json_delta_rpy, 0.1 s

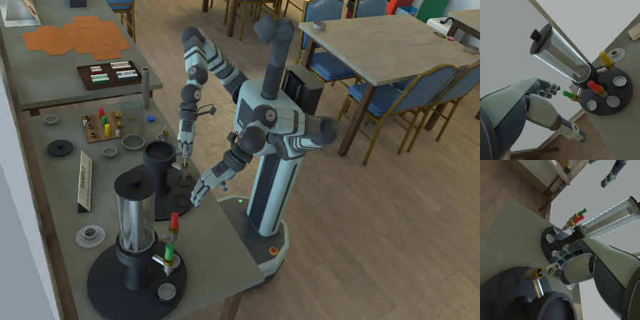R 429 93 1016, 0 0 -100, 49 87 0, 8, tips 13 30 104, 20 49 105, 5 51 105, -8 37 47. L 501 400 1140, 0 -1 -100, -100 -6 0, 81, tips 13 10 103, 18 -89 104, 3 -89 105, -11 -90 102. Base. Camera 890 1030 1939, -45 -60 -66, -87 47 16

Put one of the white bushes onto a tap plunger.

{"right": {"position": {"x": 0.2, "y": -0.2, "z": -0.8}, "rotation": {"roll": 1.0, "pitch": -0.2, "yaw": 0.0}, "grip": 0.00}}
